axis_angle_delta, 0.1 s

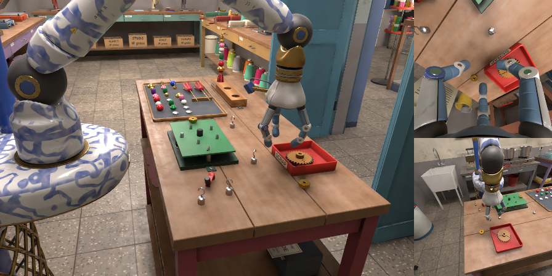R 591 -88 951, -1 1 -100, 95 31 0, 55, tips 0 -35 147, 31 18 147, -31 18 147. Base. Camera 219 -740 1300, 25 87 -44, 96 -27 2

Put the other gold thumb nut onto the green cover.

position: 2.7 -4.8 -0.8; rotation: 0.00 -0.03 1.00 27.5; gripper: 5.5; thumb: 0.0 0.0 0.1; index: 0.0 0.0 0.0; middle: 0.0 0.0 0.0
